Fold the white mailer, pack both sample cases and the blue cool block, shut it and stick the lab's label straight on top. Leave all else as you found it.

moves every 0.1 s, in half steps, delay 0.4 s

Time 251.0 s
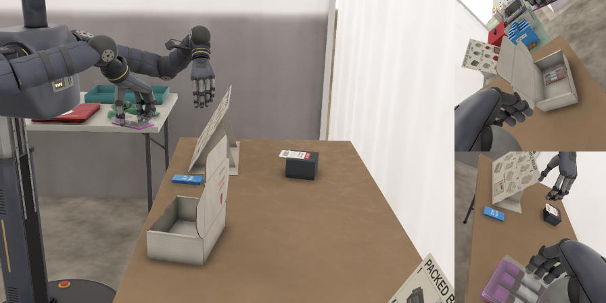C519 R432594588500600500558500581053t515511624i521579625m504579625r487579621l473576609e352563532 L474601665500600500492500600071t515496625i521410625m504410626r488410622l472408608e442590751

L502502503 B494501485
R504500502 L502502503 B497501492
hold
hold
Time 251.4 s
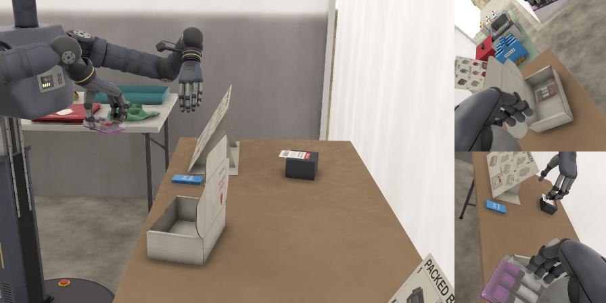C519 R417595581500600500566500575053t515511624i521579625m504579625r487579621l473576609e330563534 L466601654500600500502500600071t515496625i521410625m504410626r488410622l472408608e443590741

hold
hold
hold
hold
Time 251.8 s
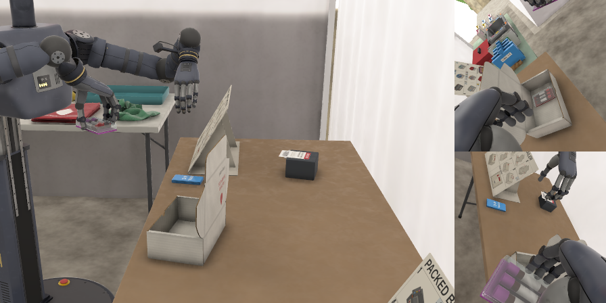C519 R413594580500600500568500573053t515511624i521579625m504579625r487579621l473576609e325563534 L464601651500600500505500600071t515496625i521410625m504410626r488410622l472408608e443590740

hold
hold
L498524518500502500500t500499500i500501500m500501500r500501500 B500500500
L498550538500504500500t500494500i500504500m500502500
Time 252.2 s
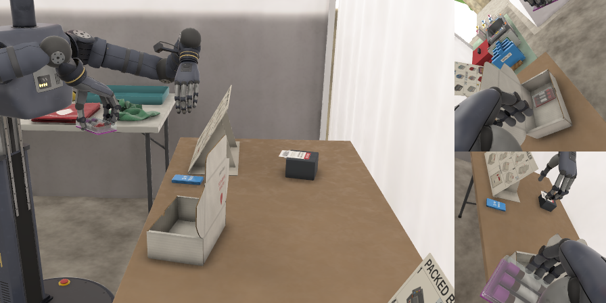C519 R413595579500600500569500573053t515511624i521579625m504579625r487579621l473576609e325563534 L464601650500600500506500600071t515496625i521410625m504410626r488410622l472408608e443590739

L499574560498504501500t500499500i500501500m500501500
L499586570497506500500m500499500l501501501
L498594576500506500500m500499500
L497596574500506500500l500501500
